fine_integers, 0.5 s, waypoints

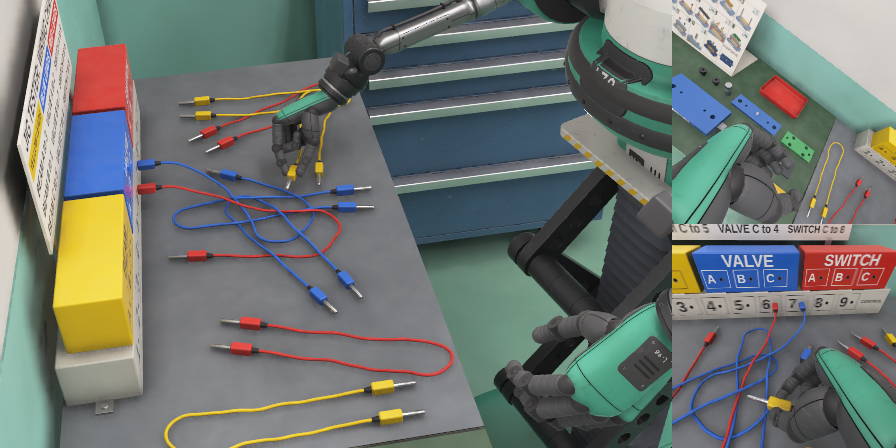R 374 -431 45, 32 47 -82, 80 -60 -2, 2, tips 15 34 124, 16 57 125, 6 45 64, -10 41 57, -21 41 52. L 422 304 318, 14 -81 -57, -81 -42 40, 25, tips 15 -26 124, 21 -67 126, 4 -67 125, -12 -68 122, -27 -69 109. Base. Camera 804 769 939, -30 -72 -62, -91 41 -3
37438,-43142,4491,-24672,-12253,-7503,240,1456,3356,12406,1590,5699,12546,639,4493,6390,-984,4130,5717,-2132,4054,5169,42155,30386,31769,20395,-9740,6917,2526,1529,-2642,12433,2096,-6650,12558,413,-6686,12538,-1238,-6761,12164,-2743,-6940,10942,0,0,0

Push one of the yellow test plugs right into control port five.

43962,-33411,5240,-27824,-6811,-8508,0,1686,5014,11863,1878,4051,11893,638,4529,6280,-1045,4175,5670,-2143,4179,5053,42168,30395,31802,20392,-9741,6920,2565,1527,-2646,12437,2094,-6646,12559,411,-6733,12542,-1240,-6754,12167,-2733,-6983,10939,5,7,3
